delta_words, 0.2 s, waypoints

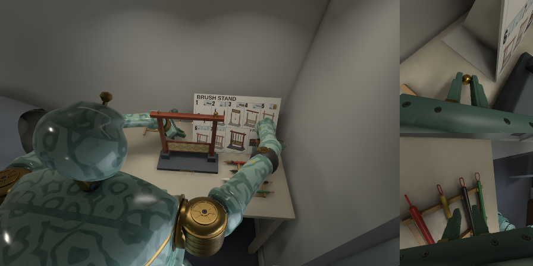R 294 838 512, -5 78 -63, -5 -63 -77, 23. L -80 837 741, 60 76 26, 41 -1 -91, 17. Base. Camera 893, 1 74 67, 100 -2 0

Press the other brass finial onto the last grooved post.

R right 0 L left 3 up 46 tipnear 1 cw 8 tipright 3 close 17
